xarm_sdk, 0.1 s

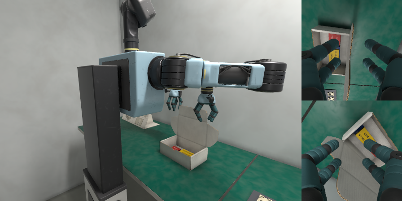R 401 -147 1091, -3 0 -100, -75 67 2, 38, tips 19 -27 131, 19 27 131, -19 27 131, -19 -27 131. L 464 128 1088, -1 2 -100, 99 12 -1, 40, tips 19 28 131, 19 -28 131, -19 -28 131, -19 28 131. Base. Camera -303 -573 1337, 61 77 -19, 78 -62 -2
right.set_servo_cartesian([400.7, -146.5, 1090.5, 178.8, -1.2, -131.7])
right.set_gripper_position(289)
right.move_thumb(18.5, -27.5, 130.9)
right.move_index(18.6, 26.7, 131.0)
right.move_middle(-18.6, 26.9, 131.0)
right.move_ring(-18.6, -26.7, 131.1)
left.set_servo_cartesian([463.7, 128.4, 1087.9, -179.6, -1.3, 96.9])
left.set_gripper_position(302)
left.move_thumb(18.6, 28.0, 131.2)
left.move_index(18.6, -27.9, 130.9)
left.move_middle(-18.6, -27.7, 131.3)
left.move_ring(-18.6, 28.1, 131.1)
base.move(0.0, 0.0, 0.0)

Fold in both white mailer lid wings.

right.set_servo_cartesian([441.9, -166.0, 1087.5, 179.1, -0.5, -103.8])
right.set_gripper_position(300)
right.move_thumb(18.5, -28.1, 131.2)
right.move_index(18.6, 27.9, 131.2)
right.move_middle(-18.6, 28.1, 131.2)
right.move_ring(-18.6, -28.0, 131.3)
left.set_servo_cartesian([464.4, 129.2, 1077.5, -178.8, 0.2, 90.2])
left.set_gripper_position(301)
left.move_thumb(18.6, 28.2, 131.2)
left.move_index(18.6, -27.7, 131.3)
left.move_middle(-18.6, -28.5, 131.5)
left.move_ring(-18.6, 27.7, 131.3)
base.move(0.1, -0.1, 0.0)
